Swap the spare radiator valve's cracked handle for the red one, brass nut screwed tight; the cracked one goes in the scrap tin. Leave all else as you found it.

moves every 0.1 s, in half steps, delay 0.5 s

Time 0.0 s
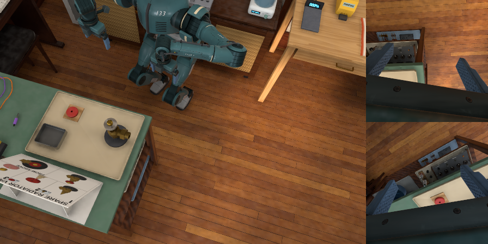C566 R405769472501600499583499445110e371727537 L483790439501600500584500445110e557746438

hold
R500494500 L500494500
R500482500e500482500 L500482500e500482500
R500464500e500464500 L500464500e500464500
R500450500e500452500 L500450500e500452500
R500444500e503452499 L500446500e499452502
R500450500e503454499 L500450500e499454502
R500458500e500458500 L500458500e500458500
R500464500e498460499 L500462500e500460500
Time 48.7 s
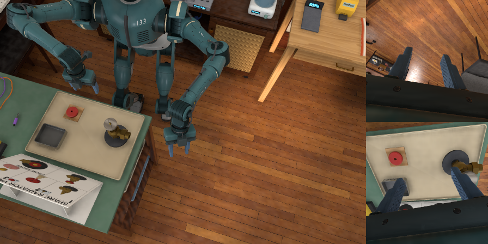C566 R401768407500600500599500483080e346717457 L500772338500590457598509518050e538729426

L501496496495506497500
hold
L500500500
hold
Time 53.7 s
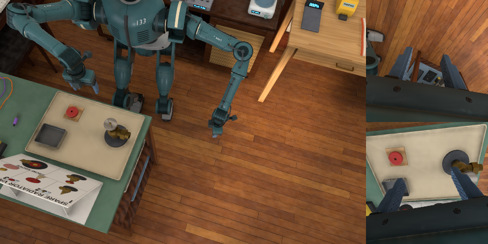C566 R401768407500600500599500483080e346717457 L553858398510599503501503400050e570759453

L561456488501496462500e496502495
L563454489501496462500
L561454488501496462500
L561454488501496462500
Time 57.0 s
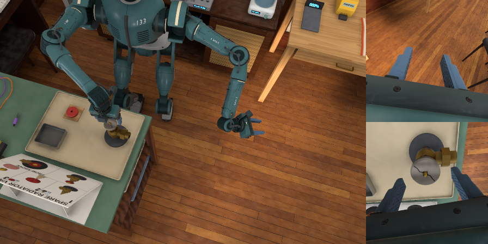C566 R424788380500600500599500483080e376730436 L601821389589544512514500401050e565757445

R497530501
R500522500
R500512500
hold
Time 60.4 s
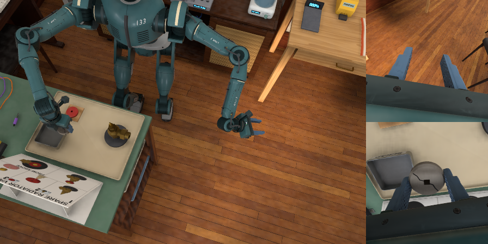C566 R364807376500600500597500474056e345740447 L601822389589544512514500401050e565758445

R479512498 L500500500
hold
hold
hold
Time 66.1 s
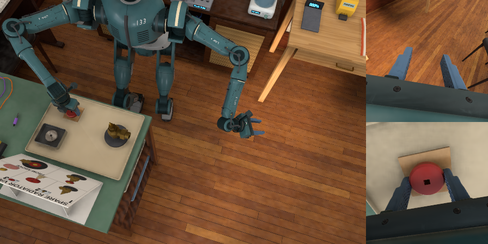C566 R366827410500600500596500472057e325745465 L601821389589544512514500401050e565758445

R572430462
R573430460
R573430460
R573432460499500502500
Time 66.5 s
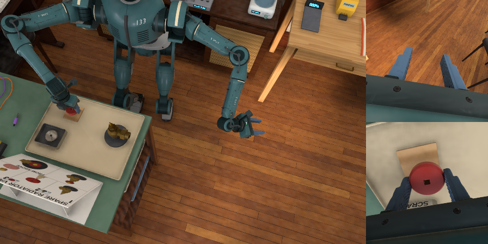C566 R373815406500600500596500472057e328739462 L601822389589544512514500401050e565758445

R573434460e567468461
R577438458e575470461
R584452455e581480459
R589470451500502500500
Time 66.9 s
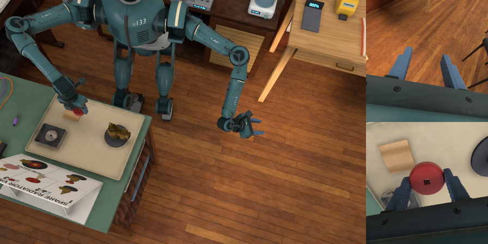C566 R388800398500600500596500471057e339732453 L601821389589544512514500401050e565758445

R588490453
R582504454
R562508465
R542508478
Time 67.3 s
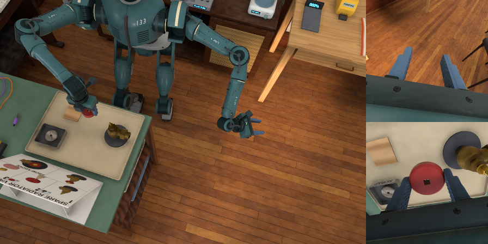C566 R404788390500600500596500471057e355727445 L601821389589544512514500401050e565758445

R520504489
hold
R499500497498500499500
hold
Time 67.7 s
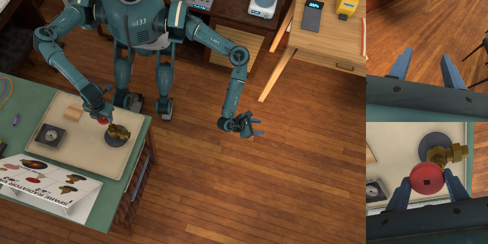C566 R421787381500600501595501470057e373729437 L601822389589544512514500401050e565758445

hold
hold
R499504502
R499508502
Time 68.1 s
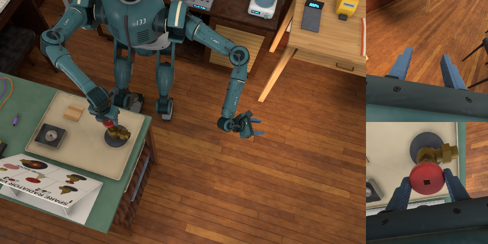C566 R423788379500600501595500470057e375730436 L601821389589544512514500401050e565758445

R500512500
R500512500
R500512500
R500512500
R500512500
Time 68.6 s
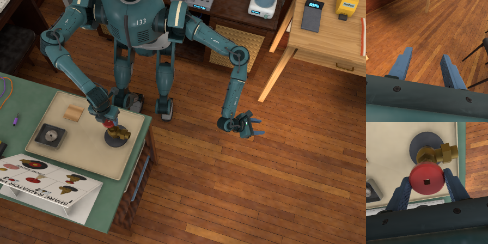C566 R423789379500600500595500470057e375730436 L601821389589544512514500401050e565758445

R500510500
R500510500
R500512500
R500512500
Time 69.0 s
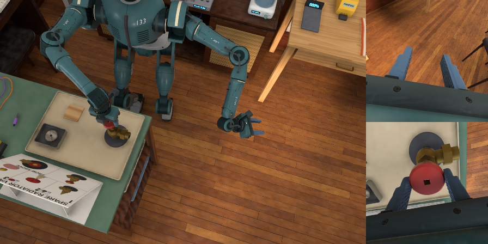C566 R423791379500600500595500470057e375732436 L601821389589544512514500401050e565758445

R500512500
R500514500
R500518500
R498514499
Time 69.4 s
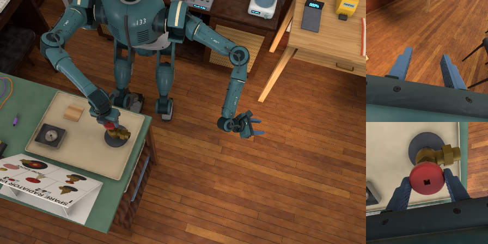C566 R423793379500600500595500470057e375733436 L601821389589544512514500401050e565758445

R500510500
hold
hold
R500500500
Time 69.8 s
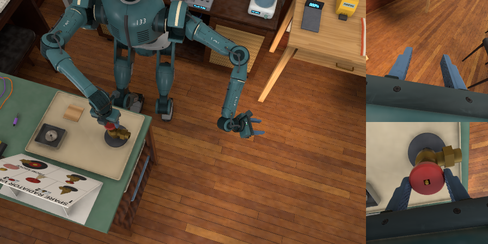C566 R423796380500600501595500470057e374734435 L601822389589544512514500401050e565758445

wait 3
R500500500500500500512 L495508504495500504500
R500498500 L488516507490498510505
R500486500 L481528514484496516500
R500468500 L474538516478496521505
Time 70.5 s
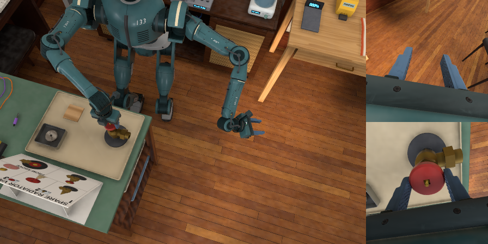C566 R423796380500600500595500470057e374734435 L601821389589544512514500401050e565758445

R499442502 L469546520476498525500
R496422507 L469546520475498526503
R476420525504498501500 L468546519474496528500
R453430548510496500500 L468546519472496527504
R438442562514496497503 L467544521472496527500
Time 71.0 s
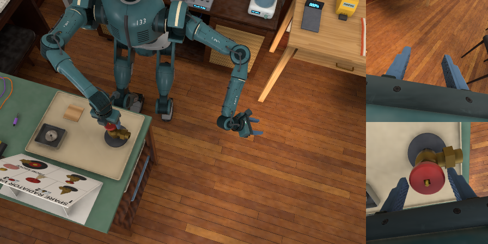C566 R423793380500600500595500470069e374733436 L597827391584554509516491402059e568759449

R433448566515496496504 L467544521474496528504
R434450569515496496500e430474542 L468544519474496528500
R432450568514496497500 L468544519475496526503
R432450568514496497500 L468544519475496526500
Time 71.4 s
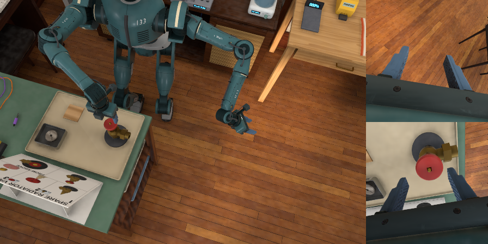C566 R418778385500600503596501472069e370726439 L591837396572570499521476405066e572759457

R432450568517496497503 L466544518474498528504
R434448569517496497500 L466542518472498527500
R434448569514494497500e454480553 L468542519472496527504
R432448568514496497500e463462565 L468540519475496526500
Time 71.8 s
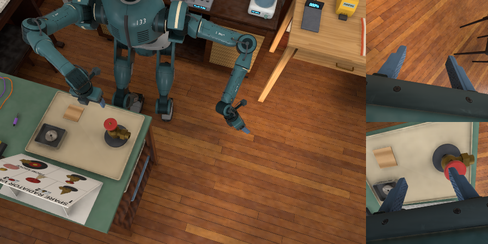C566 R406768397503599511597500474073e355721448 L584845399559580488529465411073e575759465

R432448568516496498503e472454570 L466540518475496526503
R432448568516496498500e476456571 L466540518474496528500
R432450568514496497500e479464570 L466540518472496527504
R435450564514496497500e494452576 L468538519472498527500
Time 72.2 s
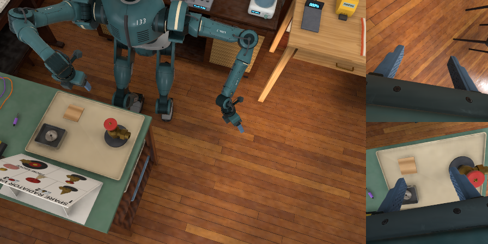C566 R393758411504598521597500478076e343718458 L577854403544586473539455420080e577759472

R439454558512498496500e516436579 L468538519472498527503
R454464543509498497500e530438566 L469538517475496526500
R470476530e529456546 L468538519475496526504
R485488514504500501500e520476521 L467538516474496528500
